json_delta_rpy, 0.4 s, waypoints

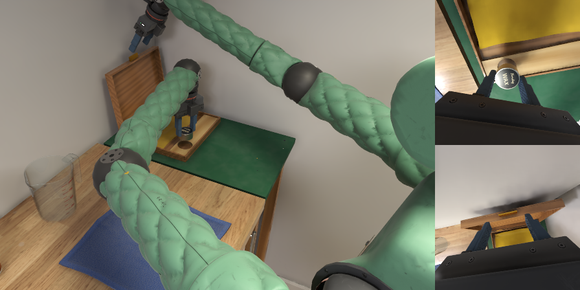R 1155 -182 1220, 45 23 -87, 45 -90 0, 73. L 923 -211 990, 0 0 -100, 3 -100 0, 49. Base. Camera 15 464 1719, 61 -55 -57, -64 -77 6

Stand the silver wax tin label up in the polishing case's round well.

{"right": {"position": {"x": 13.2, "y": 5.1, "z": -23.4}, "rotation": {"roll": -0.4, "pitch": -0.1, "yaw": 0.0}, "grip": 0.63}, "left": {"position": {"x": 0.1, "y": 1.4, "z": -25.1}, "rotation": {"roll": -0.2, "pitch": -0.1, "yaw": 0.0}, "grip": 0.35}}
